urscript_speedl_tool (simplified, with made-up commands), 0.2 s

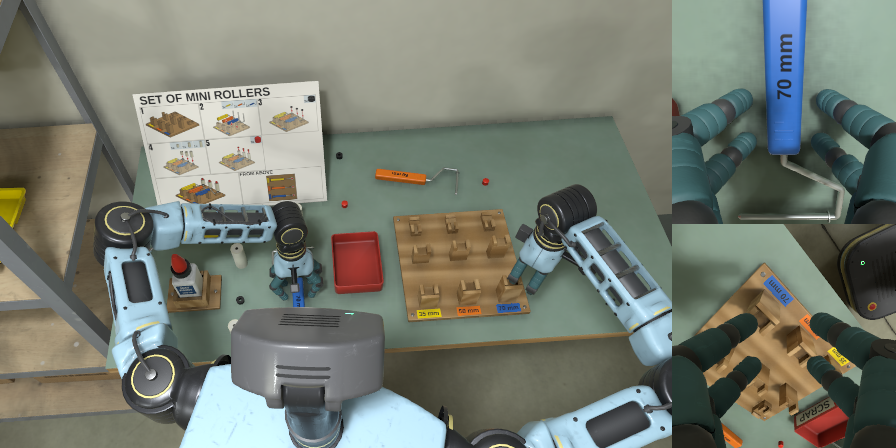R 352 965 502, 0 100 0, -62 0 -79, 35, tips 19 -26 131, 19 26 131, -19 26 131, -19 -26 131. L -112 1132 561, 1 99 -14, -100 0 -9, 43, tips 19 30 131, 19 -30 131, -19 -30 131, -19 30 131. Base. Camera 1992, -2 84 54, 100 2 0

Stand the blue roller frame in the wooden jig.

right: speedl(in_tool([0.000, 0.000, 0.000, 0.00, 0.00, 0.00]), a=5)
right: rq_move(174)
right: set_thumb([0.000, 0.000, 0.000])
right: set_index([0.000, 0.000, 0.000])
right: set_middle([0.000, 0.000, 0.000])
right: set_ring([0.000, 0.000, 0.000])
left: speedl(in_tool([0.004, -0.002, -0.001, 0.00, 0.00, 0.00]), a=5)
left: rq_move(185)
left: set_thumb([0.000, -0.062, 0.000])
left: set_index([0.000, 0.062, 0.000])
left: set_middle([0.000, 0.062, 0.000])
left: set_ring([0.000, -0.062, 0.000])
set_base([0.000, 0.000, 0.00])
